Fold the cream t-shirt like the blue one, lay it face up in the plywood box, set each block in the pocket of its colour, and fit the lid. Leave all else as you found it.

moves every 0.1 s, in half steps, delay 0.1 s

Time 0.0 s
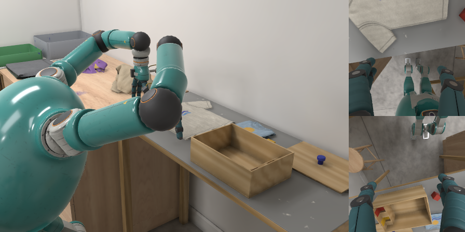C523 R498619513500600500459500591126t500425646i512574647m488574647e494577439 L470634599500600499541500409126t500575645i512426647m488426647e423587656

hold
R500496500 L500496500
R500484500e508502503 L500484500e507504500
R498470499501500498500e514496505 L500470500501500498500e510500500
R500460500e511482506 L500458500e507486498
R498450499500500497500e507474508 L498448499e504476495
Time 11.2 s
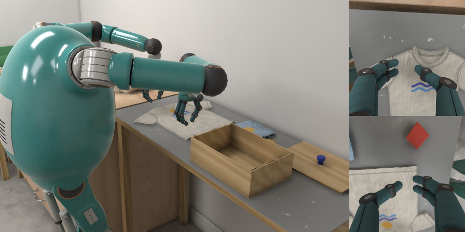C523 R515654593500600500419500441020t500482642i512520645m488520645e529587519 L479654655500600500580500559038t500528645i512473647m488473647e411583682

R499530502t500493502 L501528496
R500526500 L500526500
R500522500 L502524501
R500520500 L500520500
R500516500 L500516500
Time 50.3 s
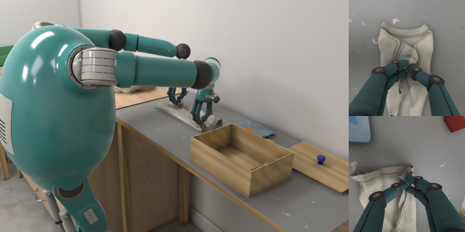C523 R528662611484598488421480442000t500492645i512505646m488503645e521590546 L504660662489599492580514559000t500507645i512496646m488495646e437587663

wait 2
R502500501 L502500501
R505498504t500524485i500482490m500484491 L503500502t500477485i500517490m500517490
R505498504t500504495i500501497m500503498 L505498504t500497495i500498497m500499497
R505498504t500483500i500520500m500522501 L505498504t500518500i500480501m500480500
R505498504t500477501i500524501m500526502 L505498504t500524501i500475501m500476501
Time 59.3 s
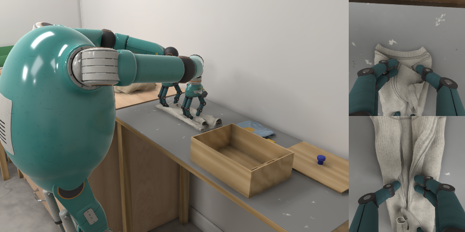C523 R523665637500600500420500440029t500477644i512523646m488523645e508591565 L497665671500600500581500559045t500532646i512470647m488471647e424589674

Rt500488501i500512501m500512501 Lt500521497i500488500m500475498
Rt500491501i500510501m500511501 Lt500509499i500493500m500484498
Rt500493501i500509501m500509501 Lt500495501i500496499
Rm500507501 Lt500489502m500498499
Lt500490502m500502500
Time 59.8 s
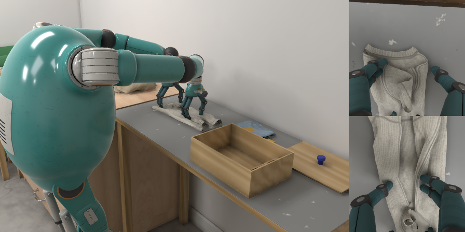C523 R523665637500600500420500440060t500460646i512537647m488537646e508591565 L497665671500600500581500559095t500557644i512450646m488439645e424589674

Rt500505499i500497500m500497500 Lm500505501
Rt500515498i500489499m500489499 L500500500t500498501i500503501
Rt500525494i500481496m500481496 Lt500485500i500515500m500517502
Rt500525493i500479496m500479496 Lt500471497i500526499m500528501
Rt500515496m500485497 Lt500466493i500529496m500532499
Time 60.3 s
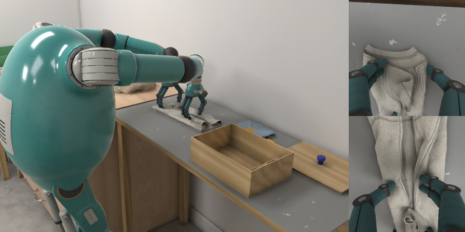C523 R523665637500600500420500440042t500471644i512530646m488530646e508591565 L497665671500600500581500559081t500547646i512453646m488445646e424589674

Rt500504500i500493500m500493500 Lt500476494i500521496m500525498
Rt500498504i500498502m500498502 Lt500482495i500520496m500523496
Rt500496503i500501502m500501502 Lt500494500i500511499m500513498
Rt500496503i500501502m500501502 L498502499t500501503i500505502m500505500
hold
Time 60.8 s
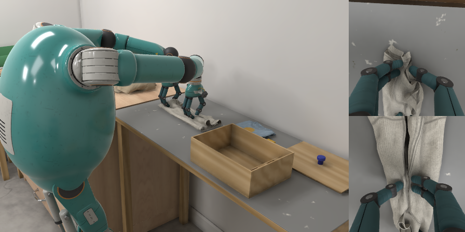C523 R523665637500600500420500440017t500483643i512517645m488517645e508591565 L497665671500600500581500559010t500512640i512487642m488482644e424589674

R498502499i500501501 Lt500504503i500499502m500499501
Rt500498501 L498500499t500503502m500499501
Rm500501501 Lt500503502i500499502
Ri500501501 Lm500498501
Lt500502501i500499501
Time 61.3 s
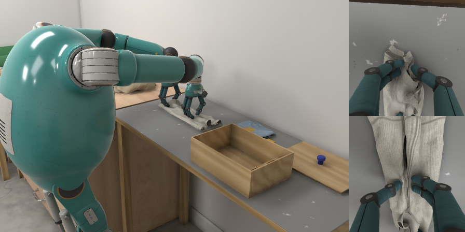C523 R523665637500600500420500440020t500480644i512517646m488517646e508591564 L496665670500600500581500559018t500518645i512486646m488480645e424589674

L498502499m500499501
hold
Rt500499501
hold
Lm500499501
L498502499
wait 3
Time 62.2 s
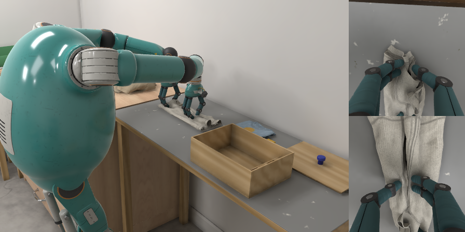C523 R523665637500600500420500440020t500480645i512517646m488517646e508591564 L496665670500600500581500559019t500519645i512486646m488481646e423589675

R498498499 L500496500
R498492499 L500490500
hold
hold
R500500500
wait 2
